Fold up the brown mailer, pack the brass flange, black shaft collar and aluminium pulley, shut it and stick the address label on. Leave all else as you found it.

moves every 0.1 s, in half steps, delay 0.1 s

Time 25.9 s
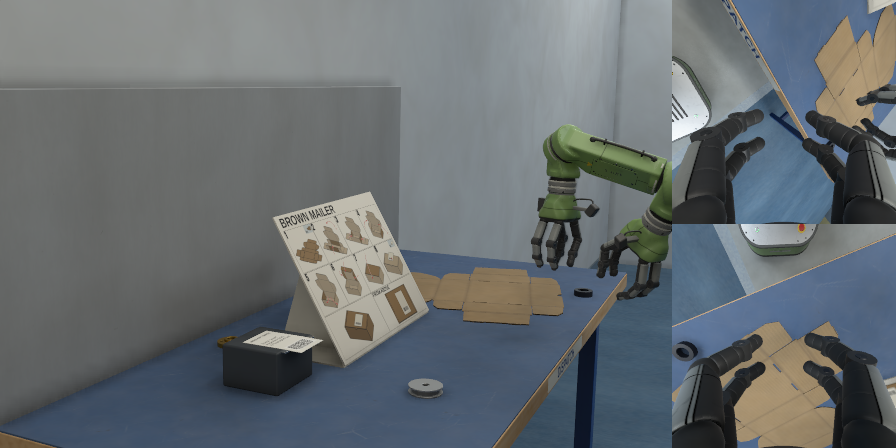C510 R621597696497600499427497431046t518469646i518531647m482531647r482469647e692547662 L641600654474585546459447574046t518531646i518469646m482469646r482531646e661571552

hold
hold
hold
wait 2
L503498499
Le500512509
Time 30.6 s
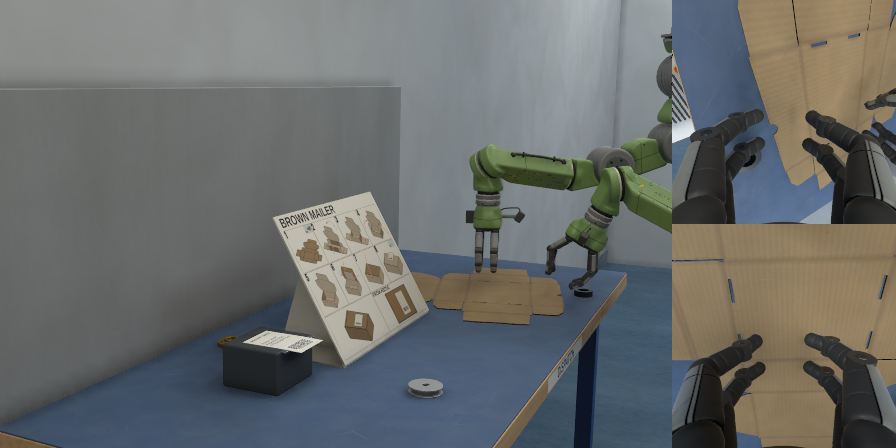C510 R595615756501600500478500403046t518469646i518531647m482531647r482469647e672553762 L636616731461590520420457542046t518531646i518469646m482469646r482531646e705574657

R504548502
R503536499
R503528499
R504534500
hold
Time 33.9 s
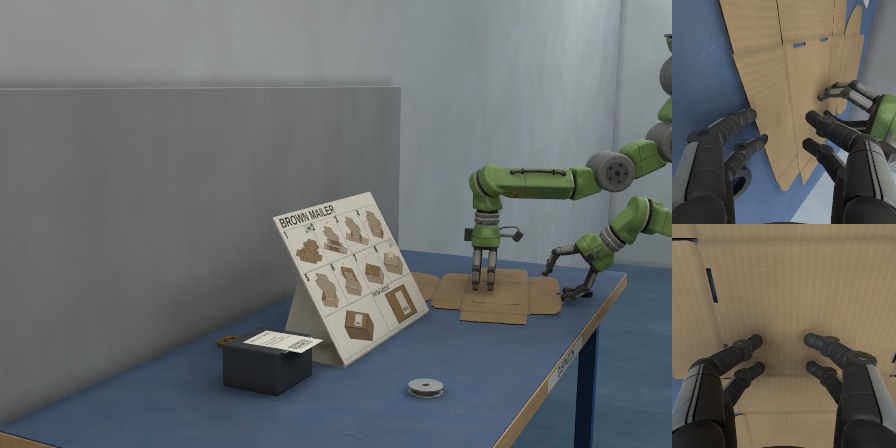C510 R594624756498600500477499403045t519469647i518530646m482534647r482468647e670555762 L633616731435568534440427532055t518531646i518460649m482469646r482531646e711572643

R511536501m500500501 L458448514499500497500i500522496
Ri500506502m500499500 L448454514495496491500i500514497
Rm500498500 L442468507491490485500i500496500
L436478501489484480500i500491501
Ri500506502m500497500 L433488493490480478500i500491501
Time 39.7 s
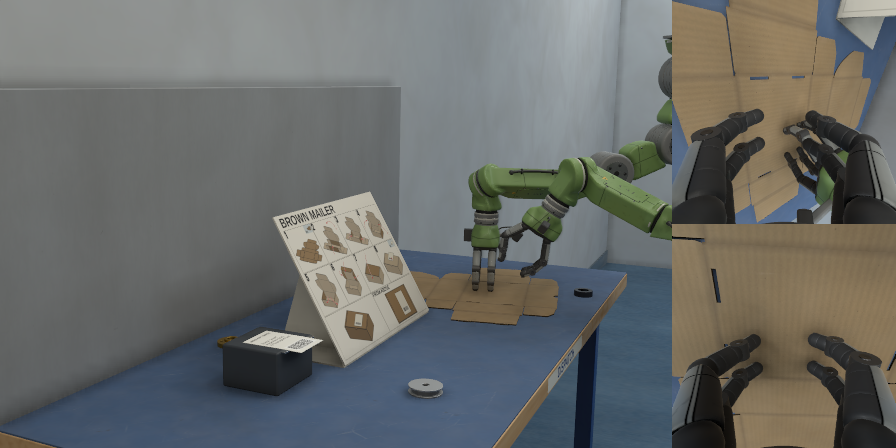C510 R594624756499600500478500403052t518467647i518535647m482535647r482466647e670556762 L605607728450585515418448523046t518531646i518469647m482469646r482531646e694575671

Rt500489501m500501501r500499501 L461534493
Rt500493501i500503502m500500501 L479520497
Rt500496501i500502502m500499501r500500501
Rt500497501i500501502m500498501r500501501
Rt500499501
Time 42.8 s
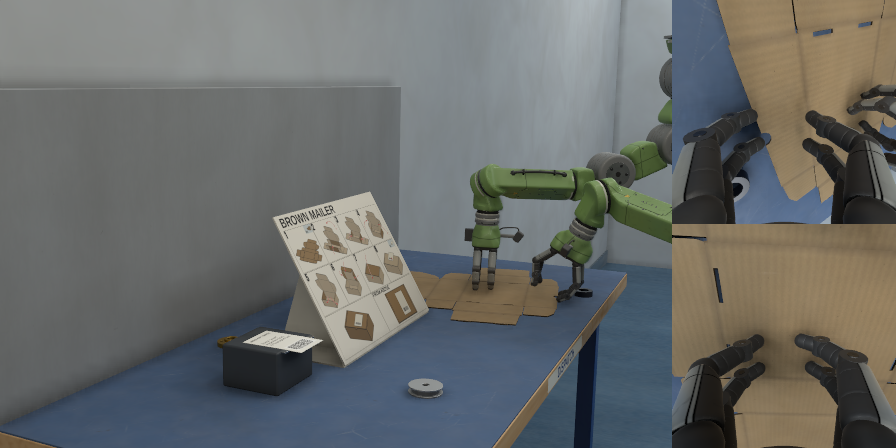C510 R594625757497600500477500403032t519471646i518519645m482533646r482469646e671556762 L629621732461589523424455547053t518531646i518462646m482469646r482531646e704575661

Rt500497501i500513501 L498504495521502531500i500511501
Rt500496502i500513502m500496501 L497502497522502534500i500512501
Ri500512502 L496502500519502531500i500512501
Rt500495502i500511502 L494502504514504522500i500513500
Rt500495501i500511502m500497501 L490490507509504515500i500513500
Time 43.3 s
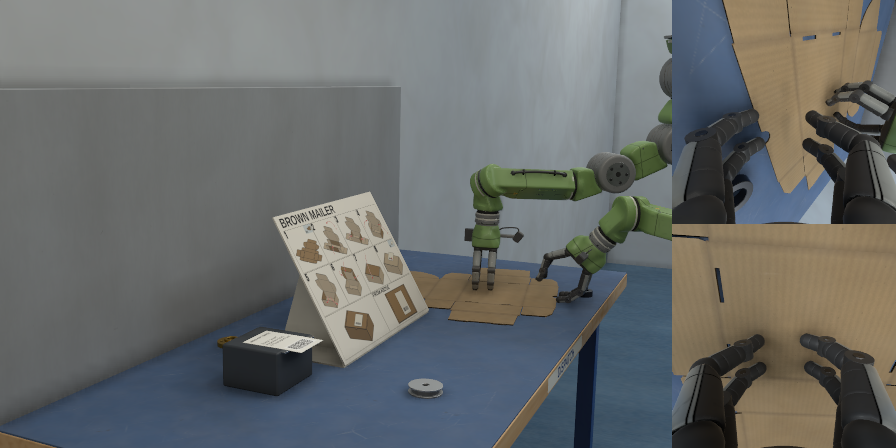C510 R594624756498600501478500403040t518471646i518526645m482531646r482472647e671556762 L630620730441573535438431538051t518531646i518464646m482469646r482531646e713573647

Ri500510502r500501500 L485476509i500514500
Ri500510502m500499501r500498501 L479460512i500516499
Ri500510502r500496501 L471450515i500519498
Ri500510502m500500501r500495501 L459450519501500498500i500523496
Rt500496502i500510502r500493501 L451458515494496489500i500506498
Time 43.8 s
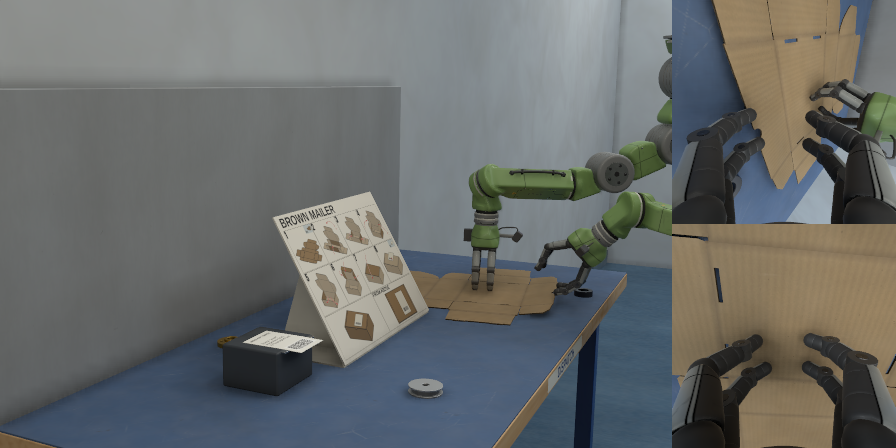C510 R594624756498600500478500403045t518469646i518530646m482529646r482477646e670556762 L628612731437568539443426536046t518531646i518469648m482469646r482531646e714572647

Rm500501501r500492501 L445468510490490482500i500494500
Rr500491501 L437478502488482479500i500490501
Ri500510502m500502501r500491501 L434488494488480479500i500492501
Rr500492501 L433496492489480480500
Rr500492501 L435508488490480482500
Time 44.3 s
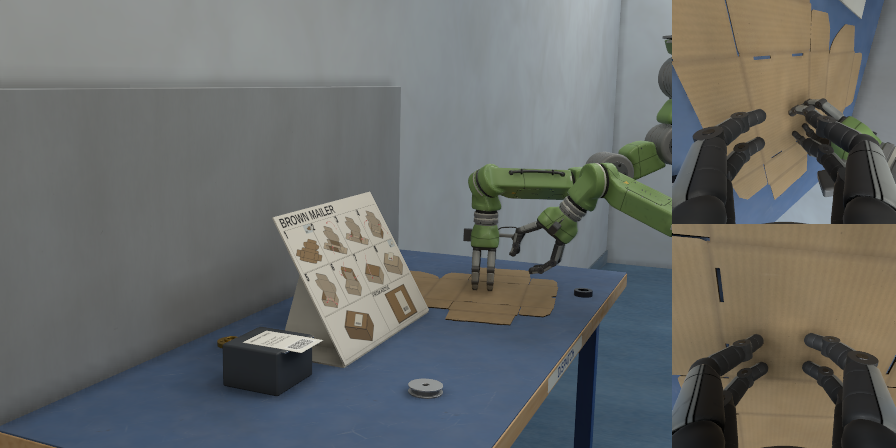C510 R594624756499600500478500402045t519470647i518531646m482530647r482472646e670556762 L613605732445580526428440534044t518531646i518471646m482469646r482531646e701575665

Rt500494501m500502501 L440520486494480484500
Ri500510502 L447530487496486489500
L454536490
Rm500503501 L470528493
Rt499494502
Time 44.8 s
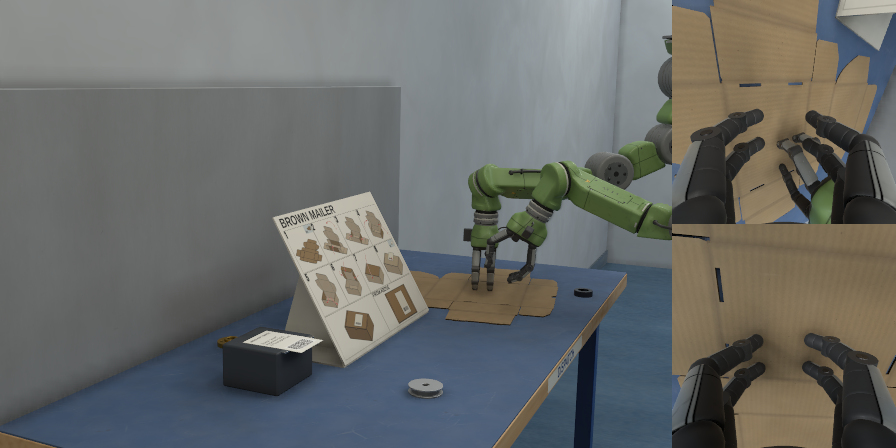C510 R594624756499600500478499402045t519470646i518531646m482530646r482469646e671556762 L598611728453587515417450526046t518531646i518469647m482469646r482531646e688574675

Rm500504501r500494501
L499502502500498500500
L499502502
Rt500493502i500511503m500504501
Rr500496501
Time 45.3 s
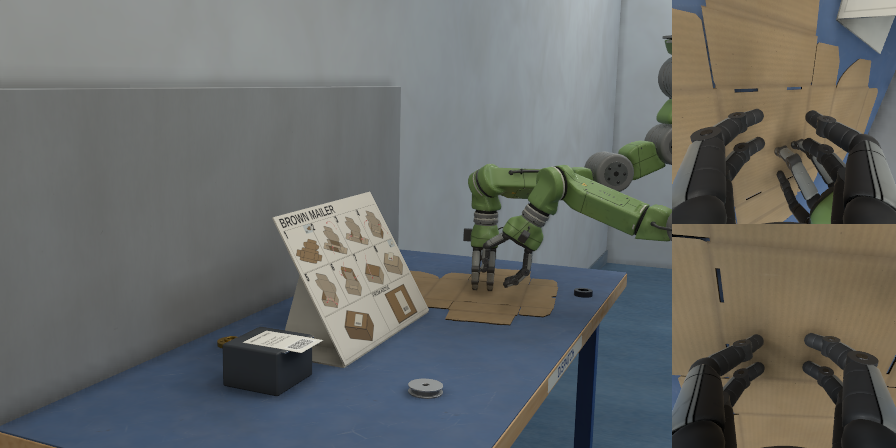C510 R594624756499600500478500403045t518470647i518531646m482530646r482468646e670556762 L596612728452587514417450525046t518531646i518469647m482469646r482531646e687574676

hold
Rt500492501m500505501
Rr500497501 L500500500
hold
Rr500498501
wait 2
Ri500512502r500499501 L535478505500512500500
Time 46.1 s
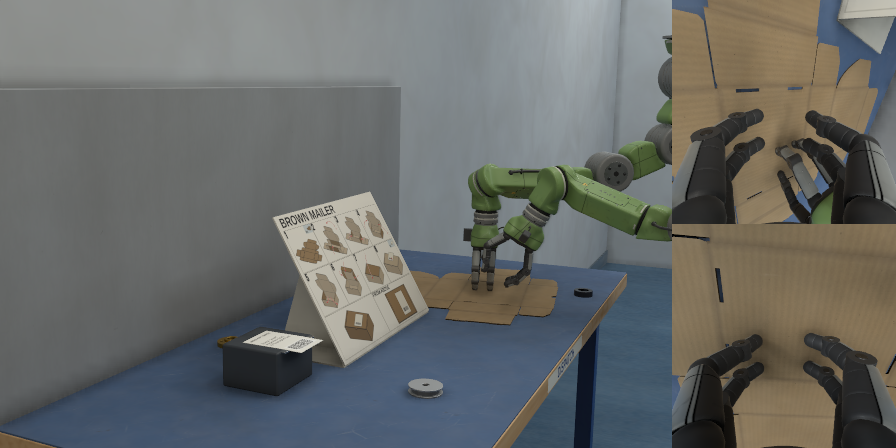C510 R594624756499600499478499403046t518469647i518531646m482531647r482467646e670556762 L597612727452587515417450525046t518531646i518469647m482469646r482531646e688574675

L572458506499524497500
L585462506497526497500
Rr500500501 L583478505498524495500
L584500503497522492500
L585518501495520491500
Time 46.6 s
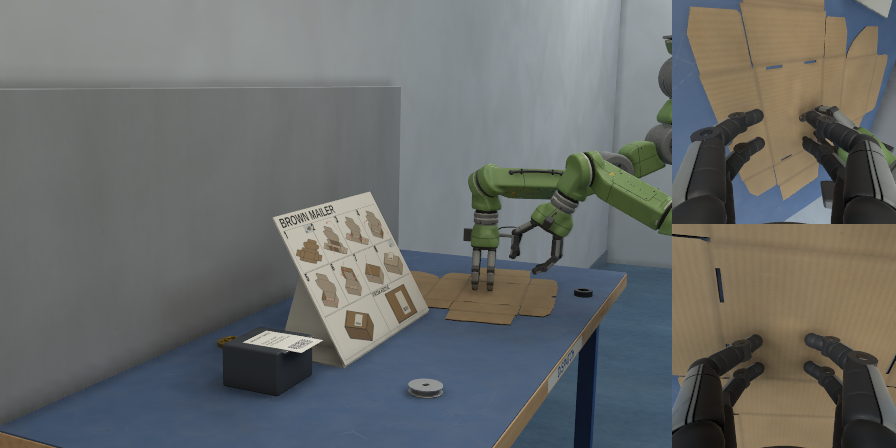C510 R594624756499600500478499403046t518469647i518531646m482531647r482468646e670556762 L616604729458588522423452542046t518531646i518469647m482469646r482531646e697573669

L572538500495516491500
Rr500500501 L556554497497510492500
L532562497498506495500
Rr500501501 L511556501
L502536501
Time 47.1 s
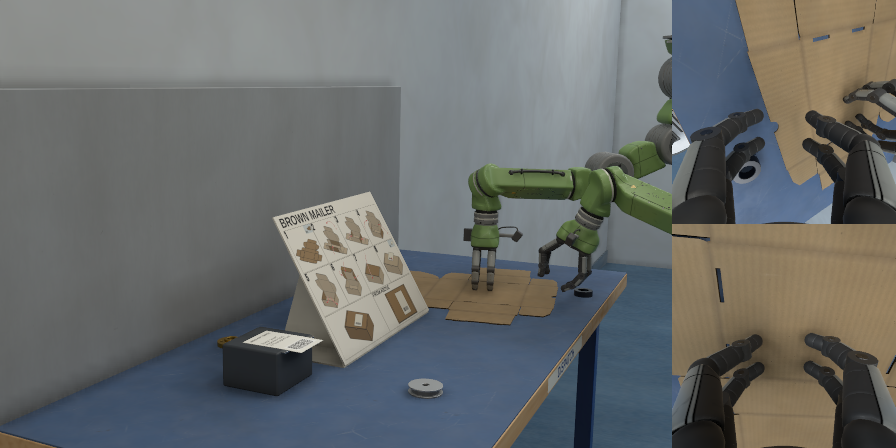C510 R594624756499600500478499403047t518469647i518531646m482532647r482468646e670556762 L632616728465591523425458551046t518531646i518469647m482469646r482531646e706573659

hold
Rt500494501
hold
Rm500503500r500501501 L496502500
L487514500
Rt500495501i500511503r500502501 L481522498500498500500
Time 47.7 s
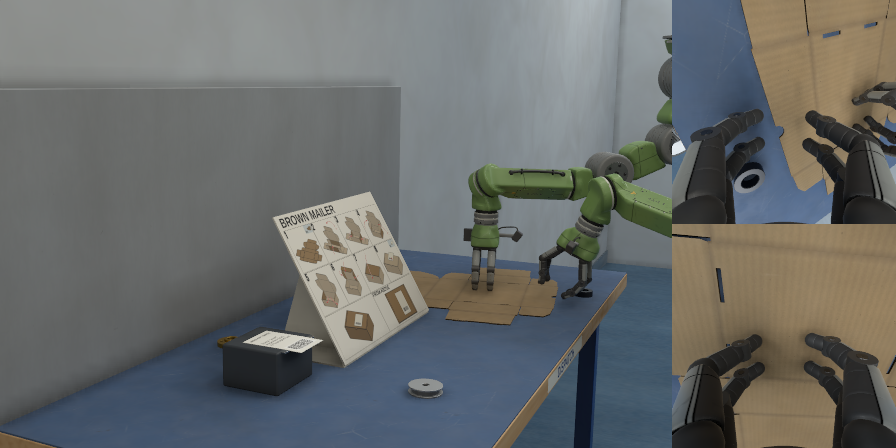C510 R594624756499600500478499403047t518468647i518532646m482532647r482468646e671556762 L632620728465591524425458551046t518531646i518469647m482469646r482531646e706573659

L486516498
Rm500501500 L495506502
hold
Rt500496501m500499500 L497502501
Rm500498500
Rm500497500
Rt500497501 Li500499500
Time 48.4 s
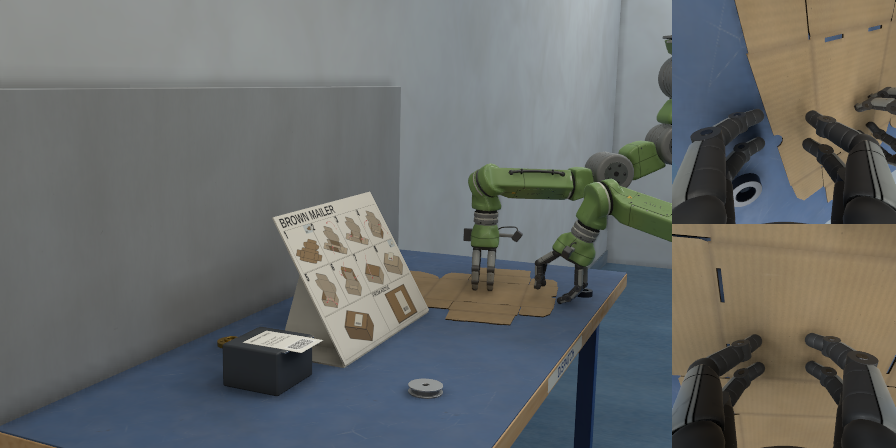C510 R594624756499600500478499403047t518468647i518532646m482533647r482468647e670556762 L630622728465591523425458550046t518531646i518469647m482469646r482531646e706574660

Rr500503501 L489502504
L484502506
L484504506
Ri500510503 L487504505
Rt500497501
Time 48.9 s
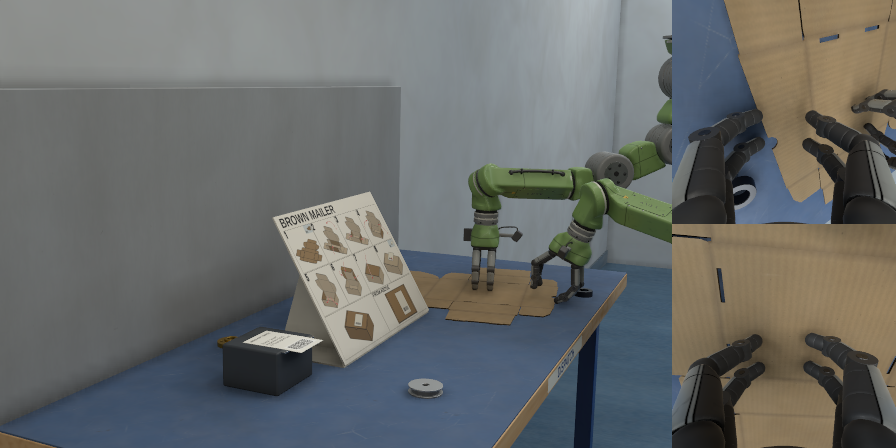C510 R594624757499600500478499403047t518469647i518532647m482531647r482469647e670556762 L628622729465591523425458550048t518531646i518468646m482469646r482531646e705574661

hold
Li500502501
hold
Li500503501
Rt500498500
Ri500509502 L494506499501502503500i500504501
L496504500508502510500
L496502498513500519500i500505501
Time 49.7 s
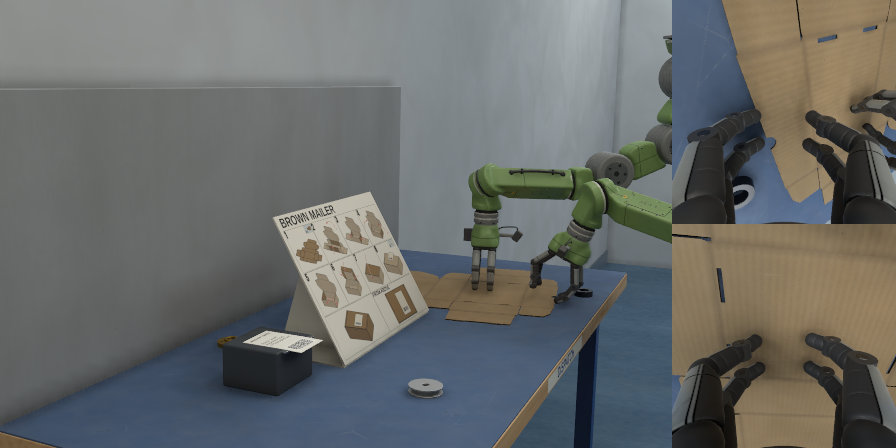C510 R594624757498600499478499403048t518468647i518532647m482531647r482469647e670556762 L627622729464590524425457550049t518531646i518466647m482469646r482531646e704574662

L497502497517500525500
L497502497518502528500i500507500
L499502497519502531500
Ri500508503 L499502497521502531500i500508500
L496502498518502528500i500509500
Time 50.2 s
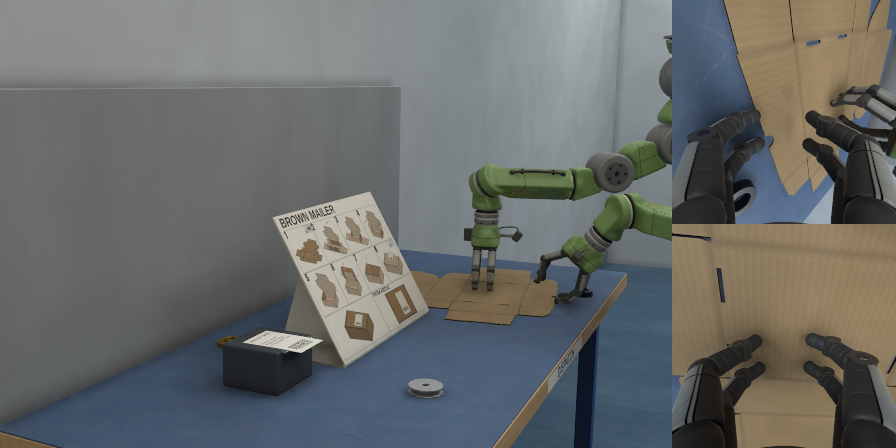C510 R594624757498600499477499403048t518468647i518532647m482531647r482469647e670556762 L629620728445575536437434542049t518531646i518466647m482469646r482531646e714573651

Rt500499501 L496502500514502522500
L492502503509502513500i500509500
Ri500508502 L489502504506502507500i500509500
Rr500503500 Li500510500
L489504506
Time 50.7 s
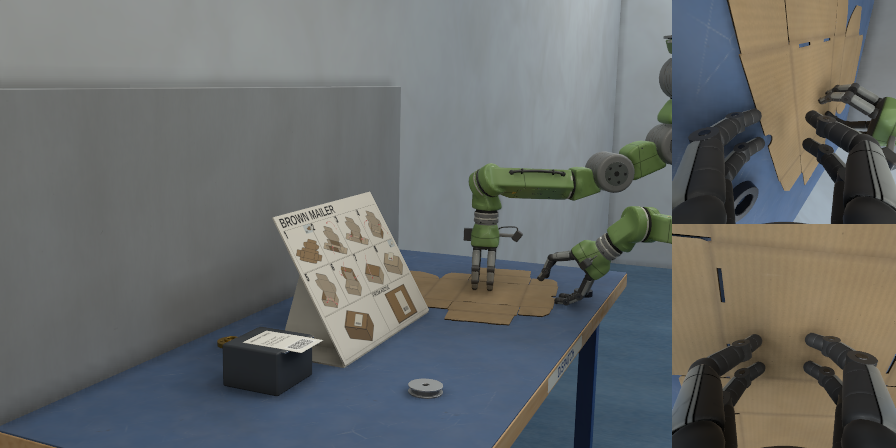C510 R594624757498600500477499403048t518468647i518532647m482531647r482469647e670556762 L630620727437566541445425536049t518531646i518467647m482469646r482531646e719571643

Ri500507502
Rt500499500 Li500511499
L488502508
Rt500500499 L488496508503504508500i500511499
Ri500506502 L489488506507504510500
L486480507i500513498
Rt500500501 L485474509504502506500i500515498
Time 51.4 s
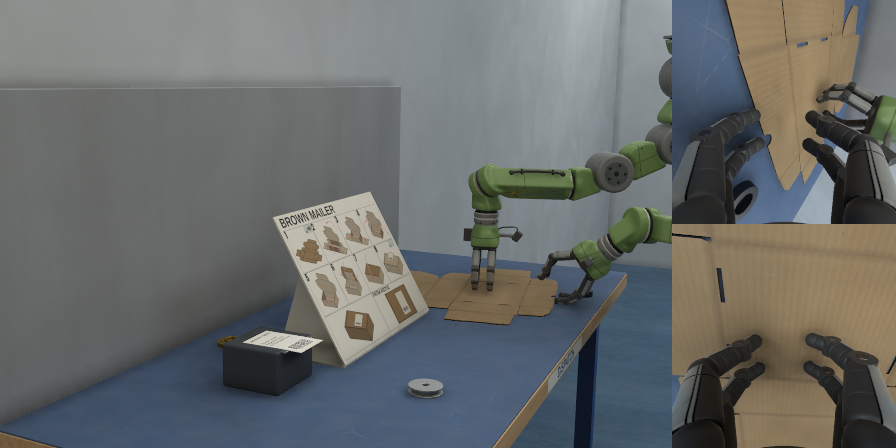C510 R594624757498600499477499403048t518468646i518532646m482531647r482469646e670556763 L630619727436564542447423535050t518531646i518465648m482469646r482531646e719570643

L488480508i500516497
L488490508i500518497
Li500519496
Ri500505502 Li500519496
L487494509501502503500i500520496
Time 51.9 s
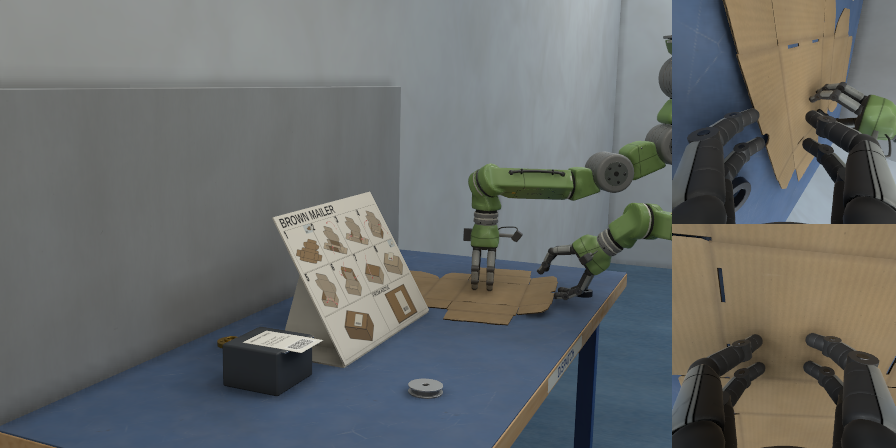C510 R593624756498600500477499403048t518469647i518532646m482531647r482469647e670556762 L629616727435563543447422535051t518531646i518464647m482469646r482531646e720570642

L476476513497500497500i500520496
Rt500501500 L463458518493500490500i500520496
Ri500504503 L452452522492500488500i500513497
Rr500504500 L450458517491496487500i500492502
L445468510489490482500i500487503
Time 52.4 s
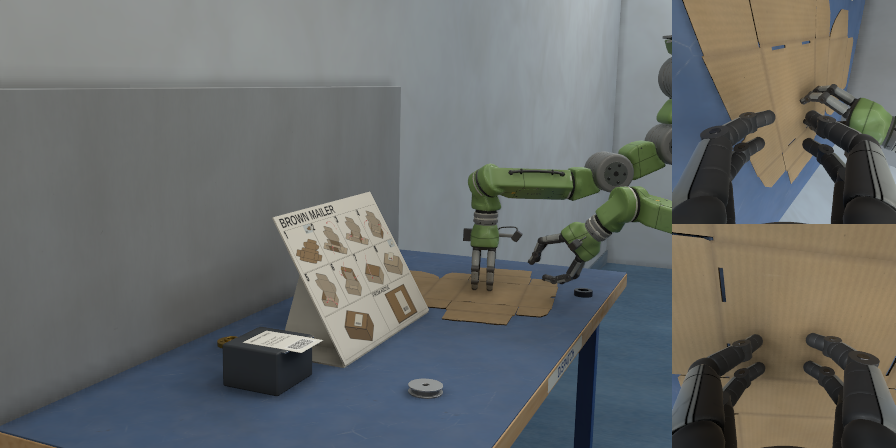C510 R593624756499600500477499403048t518469647i518533646m482531647r482469646e670556762 L623609729439569540442427537032t518531646i518483643m482469646r482531646e715572650

L437480502488482479500i500487502
Ri500503502 L431490497488480479500i500493501
L431502493489480480500
Ri500502502 L435514488490478482500
Rt500500501 L441524484492480483500
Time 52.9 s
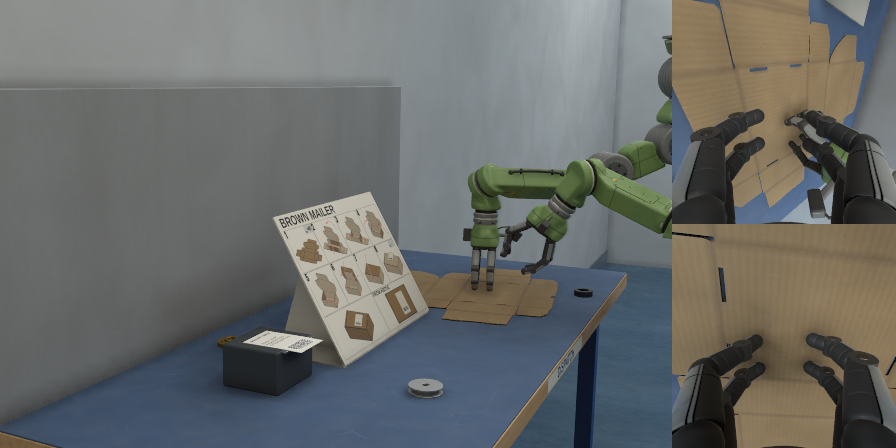C510 R593624757499600499477499403048t518469646i518533647m482531647r482469646e670556763 L607604729448582524425443534046t518531646i518470646m482469646r482531646e697574669

L447532487495488491500
Ri500501502 L454536490499494497500
Rt500499500 L474524495
L492508499
Ri500500502
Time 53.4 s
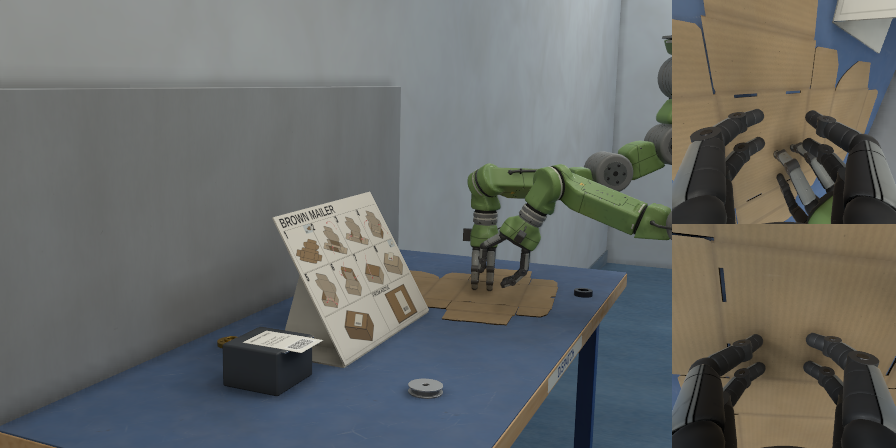C510 R593624756499600499477499403047t518469647i518533647m482531647r482469646e670555762 L594612726453587516418450528046t518531646i518469646m482469646r482531646e687573675

Rr500504501
L504498502500502500500
R513538500 L533486504498508499500
R513540500i500500502 L565472507499514497500
L577474504499518497500
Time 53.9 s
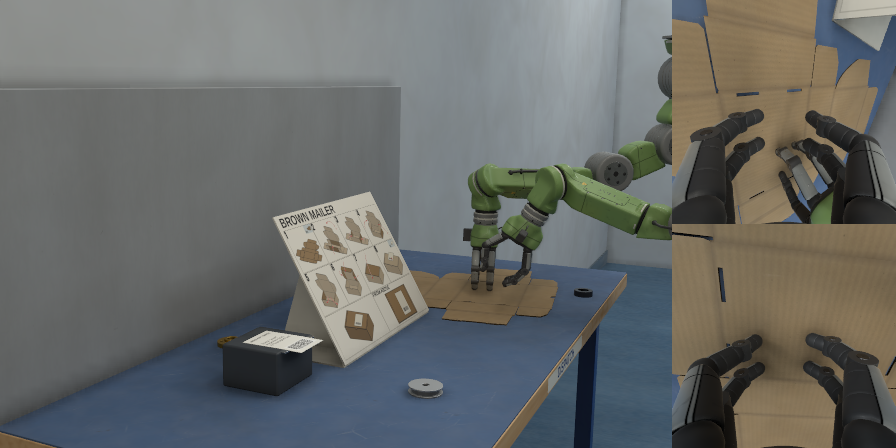C510 R593624756499600499477499403048t518469646i518532646m482531647r482468646e670556762 L597610726453587517419450530046t518531646i518469646m482469646r482531646e689573674

Rt500500501 L579486501498518495500
Ri500500502 L580502497497520492500
Ri500499502 L581514495495522491500
L574528492495522491500
L561540492497518492500
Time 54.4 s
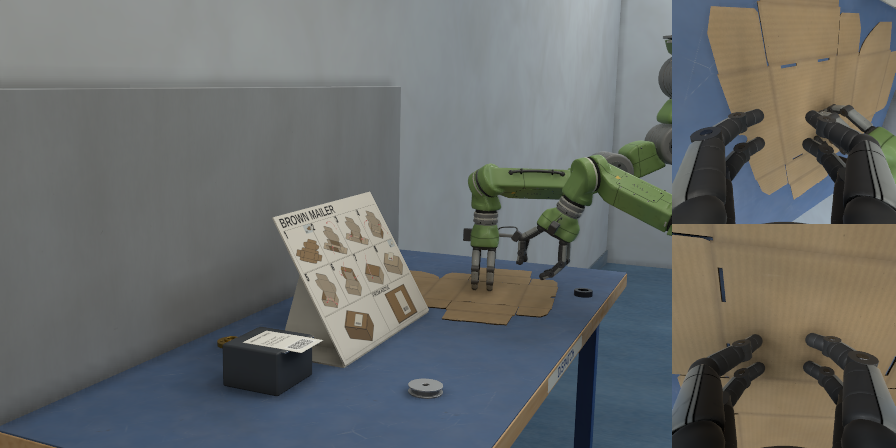C510 R593624756499600500477499403047t518469647i518532647m482531647r482468647e670555762 L620608726460589522423454545046t518531646i518469646m482469646r482531646e702572665

L538550493
Rr500505500 L520550496
Rt500501500i500499502 L507534499
hold
hold
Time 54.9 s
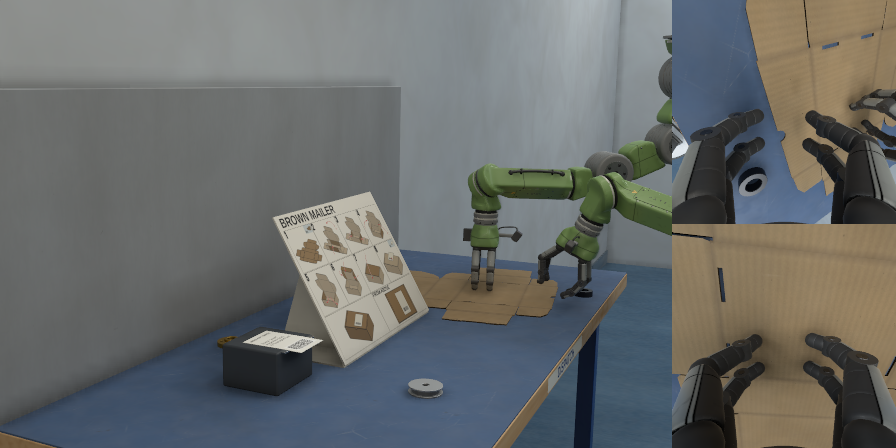C510 R593624756499600500477499403047t518468647i518532647m482531647r482468647e670555762 L631619724465591524426458552046t518531646i518469646m482469646r482531646e708572658

Rr500506500
Ri500498502
hold
L496502500
hold
L495502502
hold
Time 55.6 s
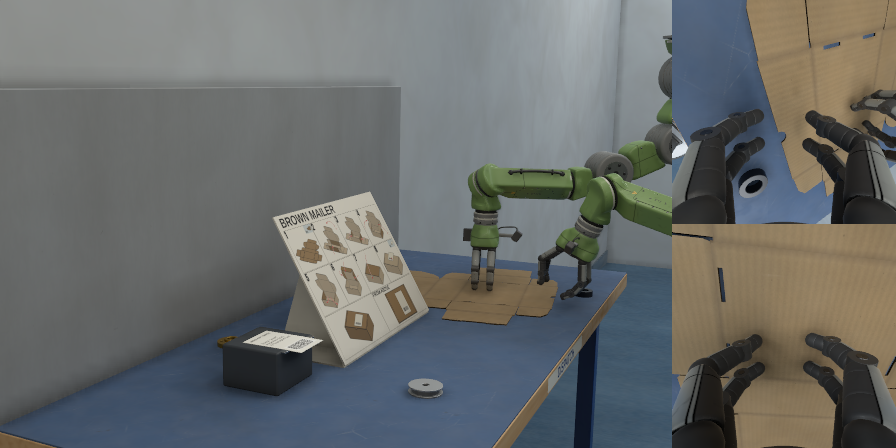C510 R593624756499600499477499403047t518469647i518532647m482531647r482468647e670555762 L630619724465591524426457552046t518531646i518469646m482469646r482531646e709572658

hold
Rt500501500i500497502
Rr500507500 L494506499
L490516498
L486520498
L482516501
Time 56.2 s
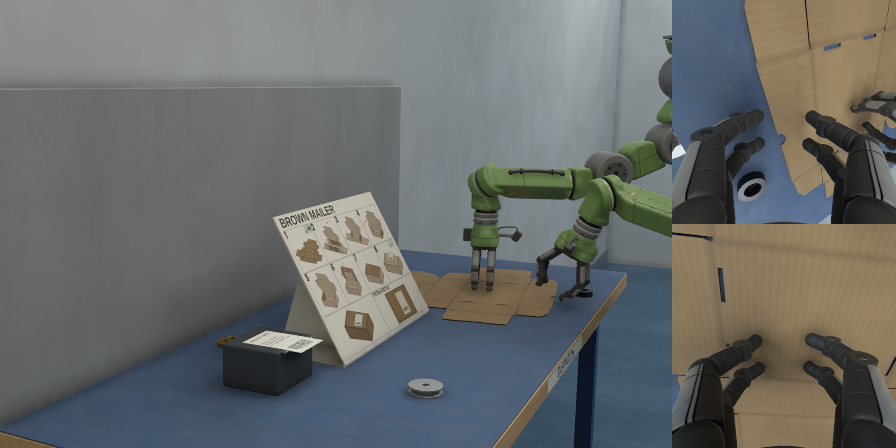C510 R593624756499600499477499403047t518469647i518532647m482531647r482468647e670555762 L629620724465591524426457552046t518531646i518469646m482469646r482531646e708573659

Rt500502500 L478510505
L474506508
Ri500496502 L479502508503500503500
L488502503508500512500
Ri500496501 L495504498512500521500
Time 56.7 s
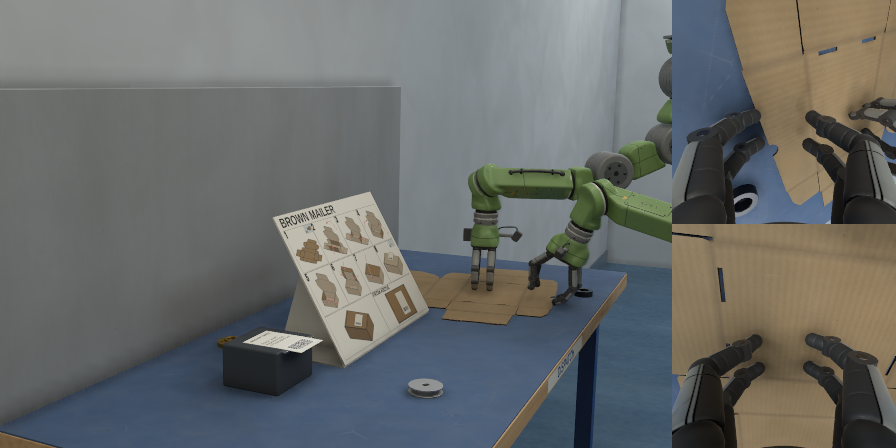C510 R593624756498600499477499403047t518469647i518532647m482531647r482468647e670555762 L625622725465590525426457551050t518531646i518465646m482469646r482531646e706573661

R513542500r500507500 L497502497518502528500i500506501
Rr500507500 L500502496522502530500i500507501
L500502496523502532500i500508501
L496502498521502531500i500509501
Ri500496501 L496502500517502525500i500509501
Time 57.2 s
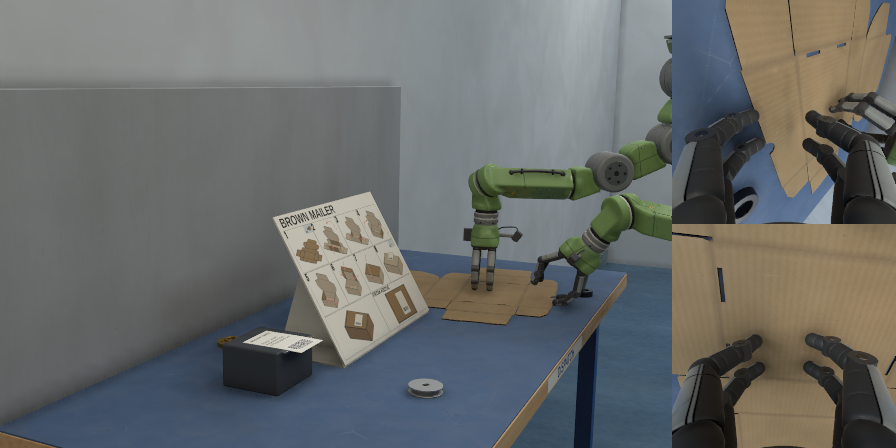C510 R593624756498600499477499403047t518469647i518532647m482531647r482468647e670555762 L626620724446575537438434543051t518531646i518465646m482469646r482531646e718572651

L492500503511502518500i500510500
Rr500508499 L489494506i500510500
Ri500495501 L485486509i500511500
L485478509i500513499
L486480507i500516498
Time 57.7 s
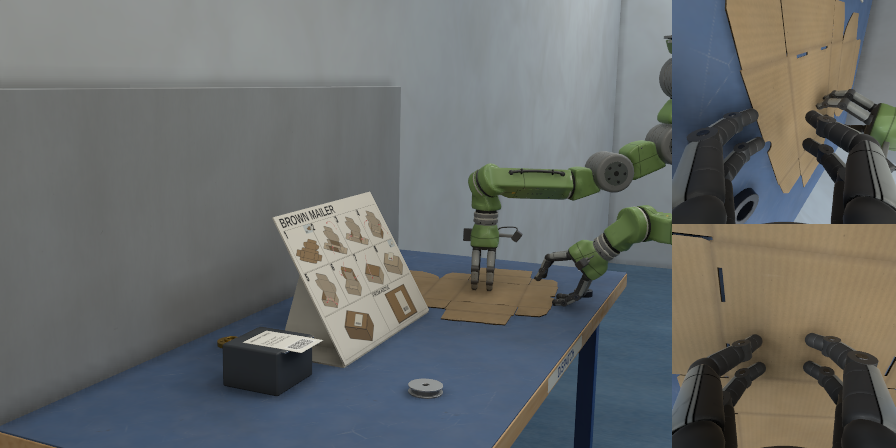C510 R593624756498600499477499403047t518468647i518531646m482531647r482472646e670555762 L627618723438566542446425537053t518531646i518462648m482469646r482531646e722570646

Rt500504500r500497500 L488488508i500519497
Rr500494500 Li500520497
Rr500494501 Li500521496
Rr500495501 Li500522495
Rt500505500m500501501 Li500523495
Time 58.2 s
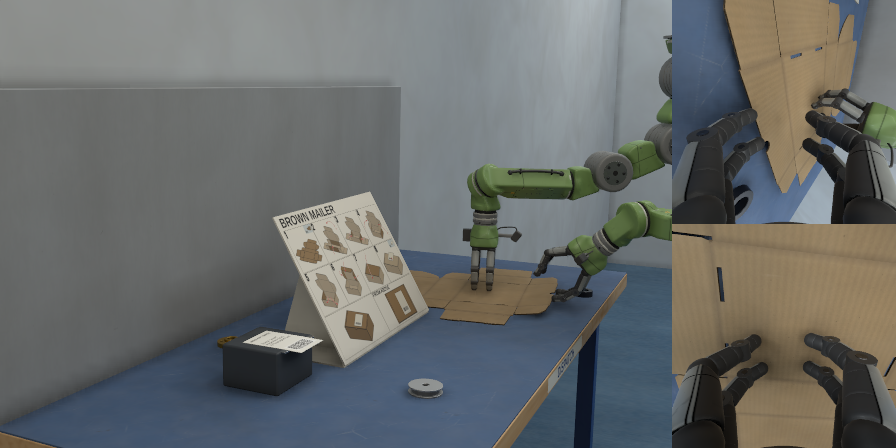C510 R593624756499600499477499403047t519467646i518531646m482531646r482472646e670555762 L626616723438566542446425537053t518531646i518462648m482469646r482531646e723570646

Ri500497502r500496501 Li500523495
Li500523495
Rt500506499m500502500r500495500
Rt500506500r500495501 L489496510499504506500i500523495
Rt500507500 L492500514490508513500
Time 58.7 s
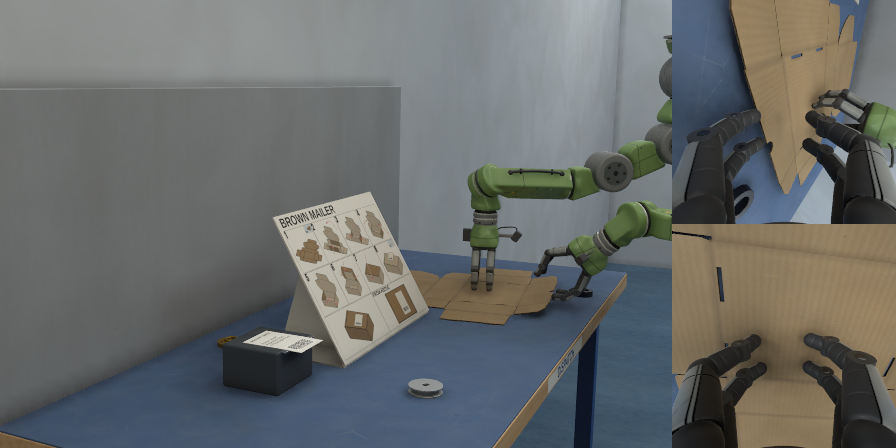C510 R593624756498600499477499403047t519467647i518530647m482530647r482471646e670555762 L627616723438566542446425537049t518531646i518467646m482469646r482531646e723569646

Ri500498501r500496501 L494504517478512519500i500522496
Rm500499500 L495504520476510520500
Ri500499501m500499500 L493504521478506519500
L491504520480500515500
Rt500507499 L491502520484496510500
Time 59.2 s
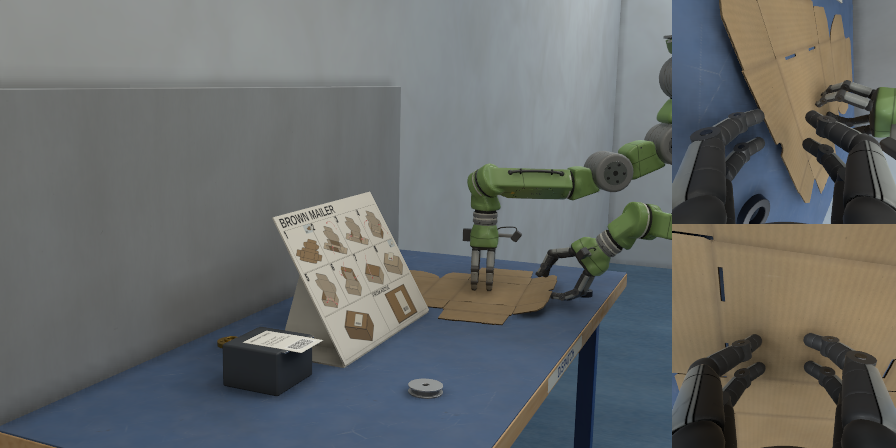C510 R593624756499600500478499403046t518468647i518530646m482532647r482469646e670555762 L628618724432565533457427554044t518531646i518471646m482469646r482531646e717570643

L489502519487494509500i500517497
Ri500500502 L487502518488490508500
Rm500499500 L485502519491484505500
Ri500501502 L483500519497478503500i500516497
L480498515501472503500i500516497
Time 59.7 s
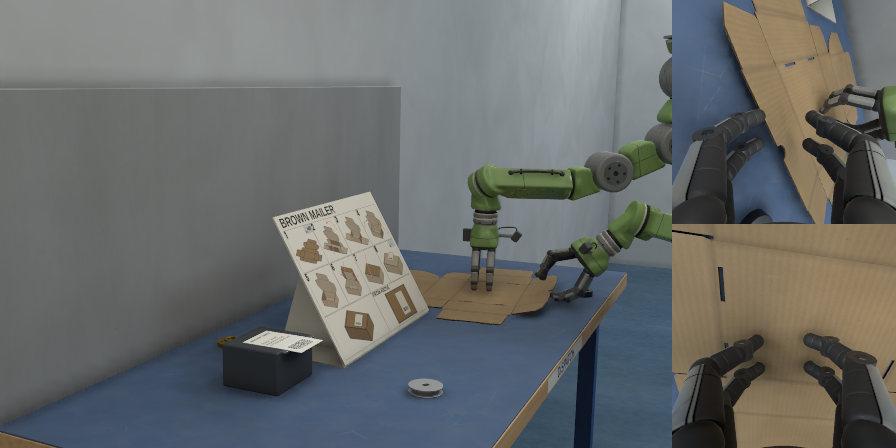C510 R593624756498600500477499403044t518470646i518530646m482531647r482468646e670555762 L627619725425564516455433559044t518531646i518471646m482469646r482531646e707574647

Rt500504500 L478496514505470502500i500516497
L483496512505482502500i500516497
Ri500502502r500498501 L486498511
Rm500499500
Rt500503500 L490498508502502501500
